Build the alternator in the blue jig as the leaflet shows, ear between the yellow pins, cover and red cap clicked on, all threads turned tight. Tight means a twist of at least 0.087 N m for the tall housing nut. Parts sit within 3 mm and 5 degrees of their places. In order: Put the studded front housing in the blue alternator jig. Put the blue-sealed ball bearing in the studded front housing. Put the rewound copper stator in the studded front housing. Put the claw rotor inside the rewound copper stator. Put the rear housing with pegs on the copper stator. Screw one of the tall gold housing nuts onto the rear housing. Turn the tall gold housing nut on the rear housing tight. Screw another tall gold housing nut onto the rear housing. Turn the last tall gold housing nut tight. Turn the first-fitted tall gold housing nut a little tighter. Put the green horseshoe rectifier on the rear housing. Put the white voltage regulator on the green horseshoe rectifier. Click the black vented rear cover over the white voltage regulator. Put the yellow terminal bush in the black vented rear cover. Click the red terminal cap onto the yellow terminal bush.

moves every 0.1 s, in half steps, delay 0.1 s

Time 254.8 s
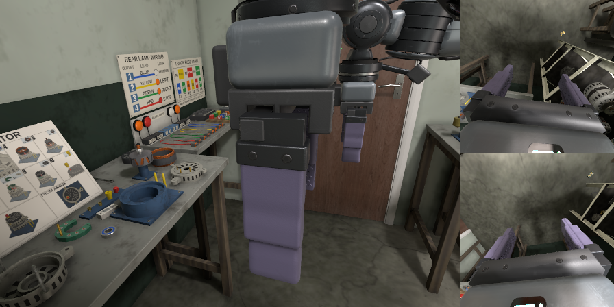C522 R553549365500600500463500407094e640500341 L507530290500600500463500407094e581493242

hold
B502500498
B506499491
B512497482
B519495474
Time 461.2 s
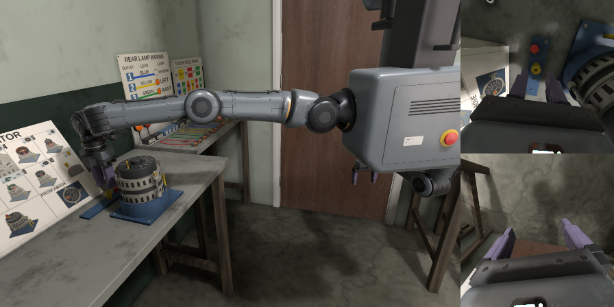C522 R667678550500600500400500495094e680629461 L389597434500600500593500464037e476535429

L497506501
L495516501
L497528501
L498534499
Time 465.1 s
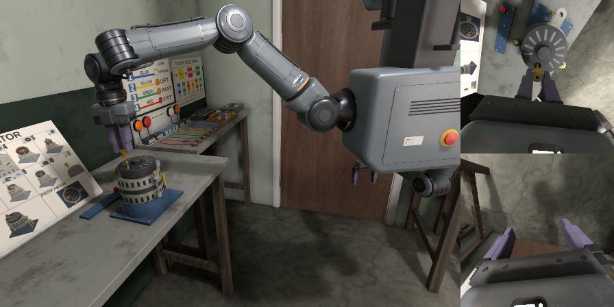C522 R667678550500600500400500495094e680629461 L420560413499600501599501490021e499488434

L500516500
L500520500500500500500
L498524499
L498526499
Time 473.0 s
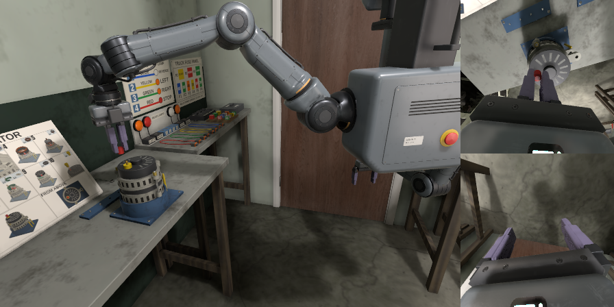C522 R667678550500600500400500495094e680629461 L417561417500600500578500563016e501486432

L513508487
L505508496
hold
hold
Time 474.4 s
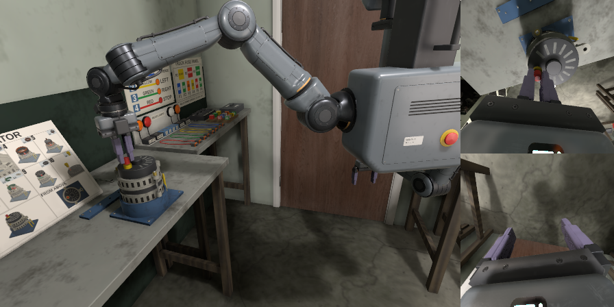C522 R667678550500600500400500495094e680629461 L420567414500600500578500563016e501485434

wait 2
L500508500
L500504500
L500498500
L500494500
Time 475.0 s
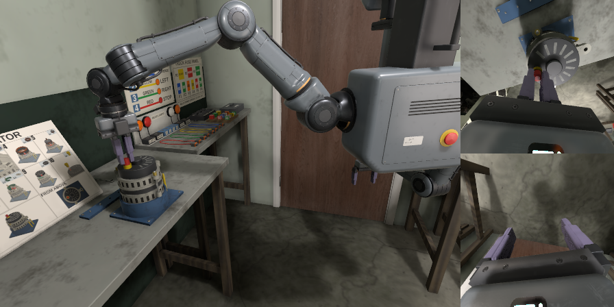C522 R667678550500600500400500495094e680629461 L420568414500600500578500562016e501485434

L500492500
hold
hold
hold
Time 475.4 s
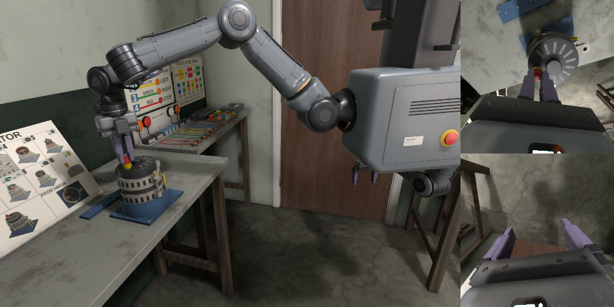C522 R667678550500600500400500495094e680629461 L420567414500600500578500563016e502485434

hold
L500504500
L500506500
L500504500
hold
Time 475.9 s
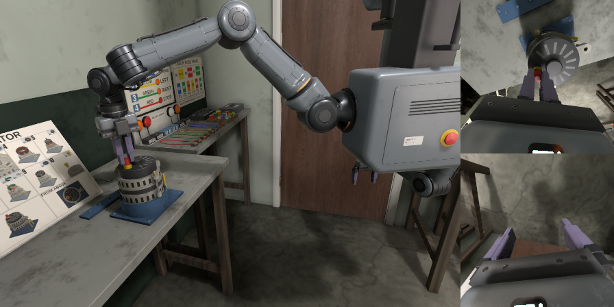C522 R667678550500600500400500495094e680629461 L420568414500600500578500563016e501485434

hold
L500502500500500500510
L500500500500500500509
hold
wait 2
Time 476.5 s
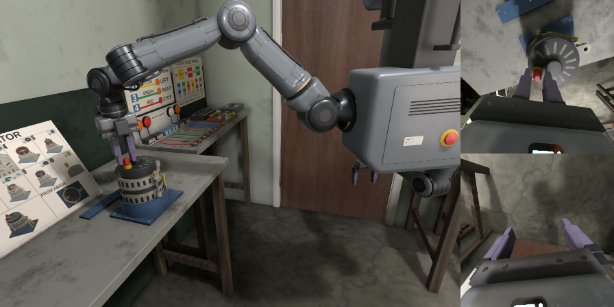C522 R667678550500600500400500495094e680629461 L420568414500600500578500563026e501485433

hold
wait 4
L503490499500500500510
L509476496500500500535
L524456491
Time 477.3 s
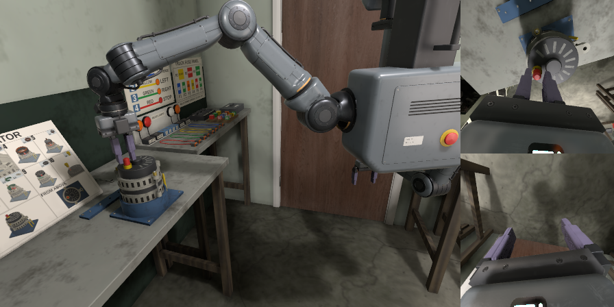C522 R667678550500600500400500495094e680629461 L421566413500600500578500563025e502485433

L533440488
L528430489e523480500
L517432492e505494499
L508448495e499500490
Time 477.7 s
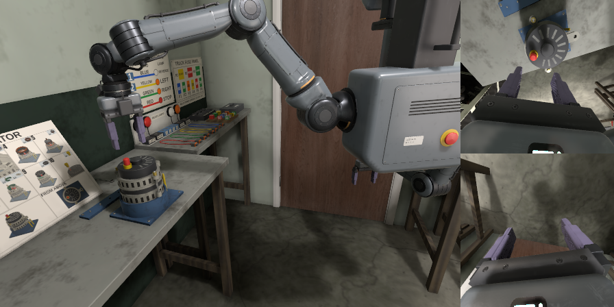C522 R667678550500600500400500495094e680629461 L427553411500600500578500563060e508480433

L503468499e498502487
L500486500
hold
hold
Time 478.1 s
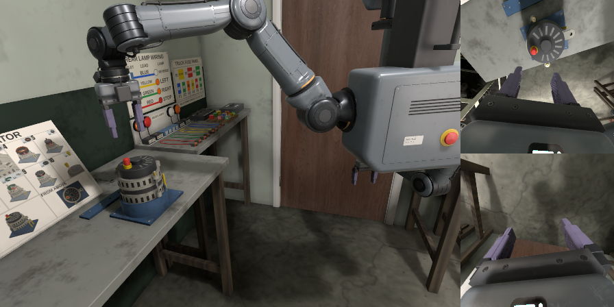C522 R667678550500600500400500495094e680629461 L427546411500600500578500563060e508480432

hold
hold
hold
hold
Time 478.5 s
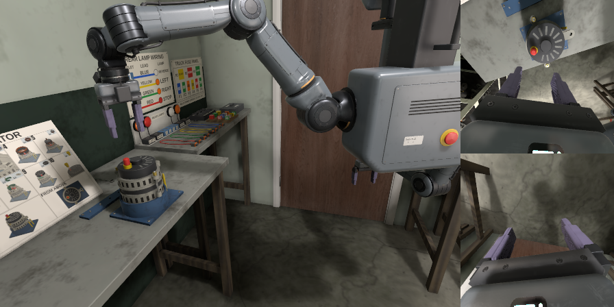C522 R667678550500600500400500495094e680629461 L427546411500600500578500563060e507480431

hold
hold
hold
hold
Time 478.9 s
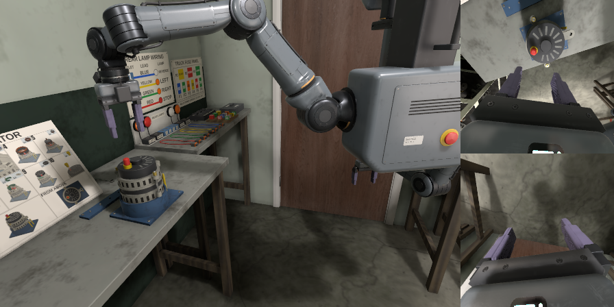C522 R667678550500600500400500495094e680629461 L427546411500600500578500563060e507480431

done
